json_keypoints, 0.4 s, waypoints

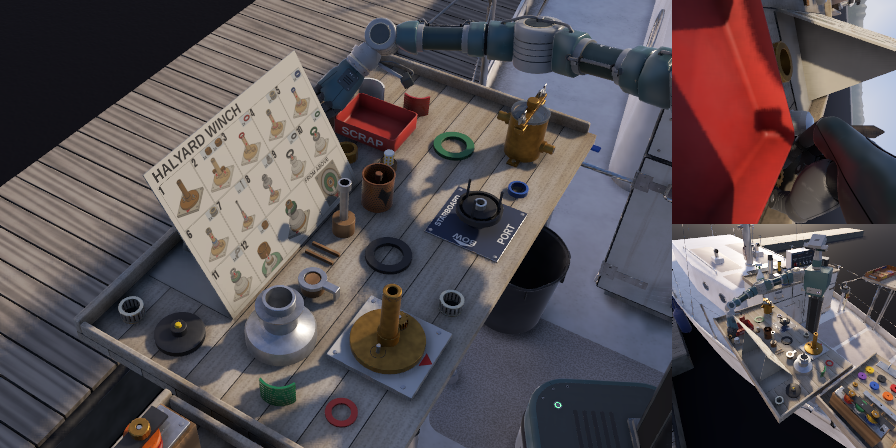R 741 -411 17, 56 -19 -80, 32 95 0, 13, tips 15 27 124, 15 65 126, 6 44 74, -10 40 66, -22 39 59. Base. Camera 634 994 1094, 3 -70 -71, -100 -6 1
{"arm": {"points": [673.8, -388.2, 113.3, 736.2, -426.6, 16.8, 746.6, -395.6, 16.8], "thumb": [15.0, 26.7, 124.4], "index": [14.9, 65.2, 125.6], "middle": [6.5, 43.7, 73.7], "ring": [-10.0, 39.9, 66.0], "little": [-21.6, 38.7, 59.2]}, "base": [0.0, 0.0, 0.000]}

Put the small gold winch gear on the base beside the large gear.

{"arm": {"points": [674.4, -387.9, 112.1, 738.8, -420.2, 15.6, 745.1, -401.2, 15.6], "thumb": [16.2, 38.9, 121.2], "index": [16.7, 53.0, 122.0], "middle": [6.5, 43.7, 71.2], "ring": [-10.0, 40.4, 63.5], "little": [-20.6, 39.7, 57.2]}, "base": [0.0, -0.1, 0.000]}
